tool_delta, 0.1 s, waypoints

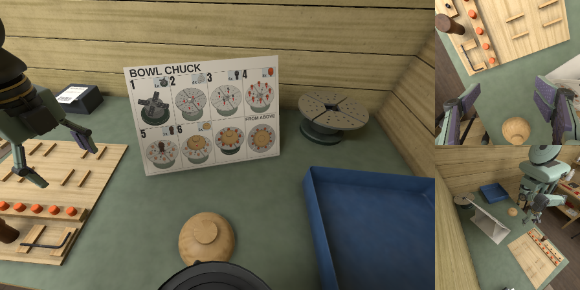R -303 303 255, 0 100 0, 43 0 90, 89. Base. Head -2 45. Camera 1331, 0 71 71, 100 0 0

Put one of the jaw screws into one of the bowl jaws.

R562456519500500500453 B500500500 E495502
